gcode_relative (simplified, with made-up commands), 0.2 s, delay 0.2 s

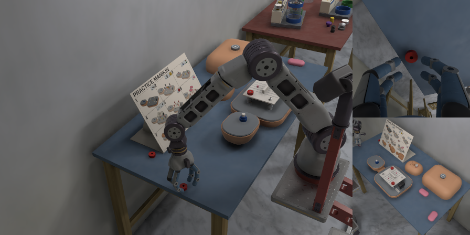R 700 370 37, -18 8 -98, -39 -92 0, 42, tips 18 -29 147, 18 29 147, -18 29 147, -18 -29 146. Base. Camera 129 1196 1108, 47 -65 -60, -83 -55 -5

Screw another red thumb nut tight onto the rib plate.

G91 G1 X-0.1 Y-0.1 Z-1.8
